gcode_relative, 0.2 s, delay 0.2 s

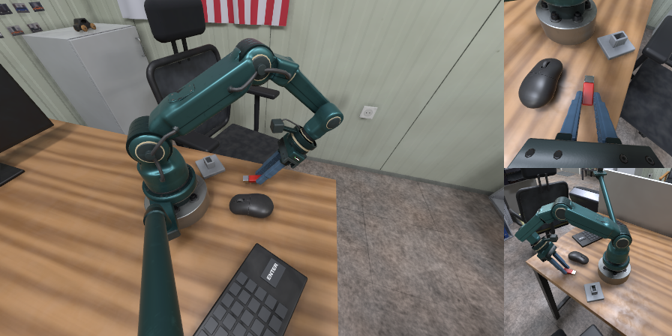R 222 -28 22, -56 26 -79, 42 91 0, 21. Camera 38 -328 409, 33 62 -71, 89 -46 0

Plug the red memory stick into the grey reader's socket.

G91 G1 X0.0 Y0.0 Z13.1 A0.0 B0.0 C0.0 S0.0
